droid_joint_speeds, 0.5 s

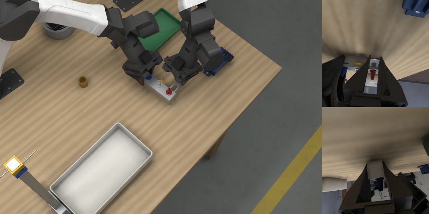R joints 61 31 94 30 121 47, 334 78 863, 62 7 -78, -12 99 0, 32. L joints 16 21 101 48 63 -69, 419 153 881, 3 -48 -88, 100 4 2, 21. Camera 775 -315 1956, -28 30 -91, 68 74 4

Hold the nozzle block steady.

[0.00, 0.00, 0.00, 0.00, 0.00, 0.01, 0.71, 0.04, 0.01, -0.05, 0.01, 0.06, 0.06, 0.86]
